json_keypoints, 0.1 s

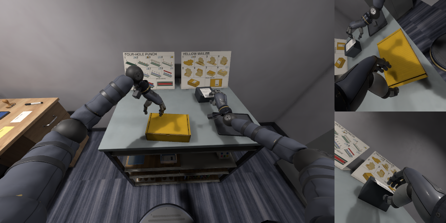R 743 -328 941, 84 6 -53, 53 3 85, 30, tips 15 24 125, 21 70 126, 4 69 126, -13 70 121, -27 72 110. L 565 62 983, -2 24 -97, -7 97 24, 62, tips 15 -14 125, 21 -91 126, 4 -90 125, -13 -91 122, -28 -96 107. Base. Head -2 44. Camera 132 -3 1410, 72 -2 -69, -3 -100 0
{"right": {"points": [642.2, -334.8, 1005.0, 730.1, -328.5, 919.7, 756.9, -327.0, 962.3], "thumb": [14.9, 24.1, 124.5], "index": [21.1, 69.6, 125.7], "middle": [4.0, 69.3, 125.5], "ring": [-12.5, 69.7, 121.2], "little": [-27.0, 71.9, 109.6]}, "left": {"points": [567.5, 33.2, 1099.5, 562.1, 102.0, 993.0, 568.1, 22.3, 973.1], "thumb": [14.9, -13.5, 124.7], "index": [20.8, -91.4, 125.7], "middle": [4.1, -90.5, 125.3], "ring": [-12.6, -90.8, 121.5], "little": [-27.8, -95.6, 106.8]}, "base": [0.0, 0.0, 0.000], "head": [-0.034, 0.768]}

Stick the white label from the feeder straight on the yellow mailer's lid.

{"right": {"points": [661.2, -333.8, 1005.7, 749.1, -327.7, 920.4, 776.0, -326.2, 963.3], "thumb": [15.0, 24.3, 124.9], "ring": [-12.4, 69.4, 122.0], "little": [-27.1, 71.8, 109.6]}, "left": {"points": [567.5, 33.4, 1099.4, 562.2, 98.9, 992.2, 567.7, 25.7, 973.9], "thumb": [15.1, -12.4, 124.8], "index": [20.8, -84.8, 125.7], "middle": [4.1, -82.5, 125.3], "ring": [-12.6, -82.8, 121.5], "little": [-27.8, -84.8, 109.4]}, "base": [0.1, 0.0, 0.000]}
